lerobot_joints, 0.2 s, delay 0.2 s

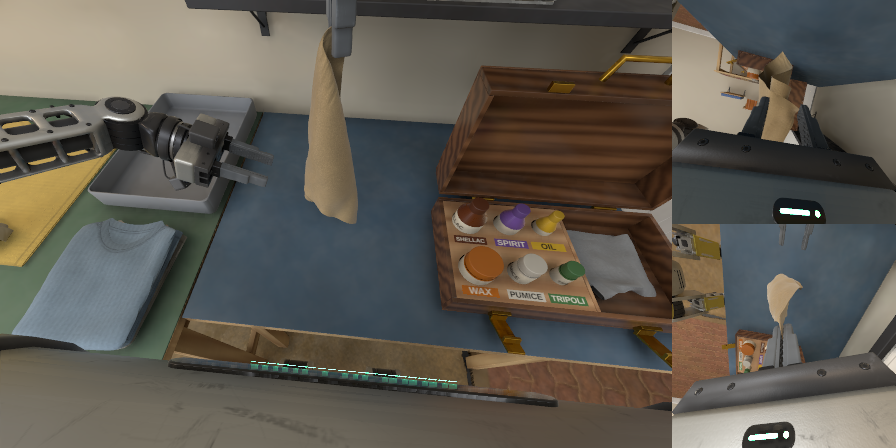R joints 111 7 -83 77 -70 102 -40, 422 29 353, -1 2 -100, 92 40 0, 2. L joints 65 66 -87 98 152 -52 -95, 419 160 151, 1 -92 -39, 100 2 -1, 41. Torso joints 426. Base. Head 5 58. Camera 109 6 485, 53 5 -85, 9 -100 0
{"right_j1.pos": 111.3, "right_j2.pos": 6.9, "right_j3.pos": -83.4, "right_j4.pos": 77.3, "right_j5.pos": -70.3, "right_j6.pos": 101.9, "right_j7.pos": -39.6, "right_grip.pos": 2, "left_j1.pos": 65.5, "left_j2.pos": 66.0, "left_j3.pos": -86.7, "left_j4.pos": 97.7, "left_j5.pos": 151.7, "left_j6.pos": -52.4, "left_j7.pos": -94.5, "left_grip.pos": 37, "t1.pos": 426.3, "forward.pos": 0.0, "left.pos": 0.0, "turn_left.pos": 0.0, "pan.pos": 5.0, "tilt.pos": 57.9}

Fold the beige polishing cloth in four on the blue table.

{"right_j1.pos": 111.1, "right_j2.pos": 6.7, "right_j3.pos": -82.9, "right_j4.pos": 77.0, "right_j5.pos": -70.9, "right_j6.pos": 102.8, "right_j7.pos": -57.0, "right_grip.pos": 0, "left_j1.pos": 65.4, "left_j2.pos": 66.0, "left_j3.pos": -86.7, "left_j4.pos": 97.6, "left_j5.pos": 151.7, "left_j6.pos": -52.4, "left_j7.pos": -94.6, "left_grip.pos": 37, "t1.pos": 427.0, "forward.pos": 0.0, "left.pos": 0.0, "turn_left.pos": 0.0, "pan.pos": 5.0, "tilt.pos": 57.9}
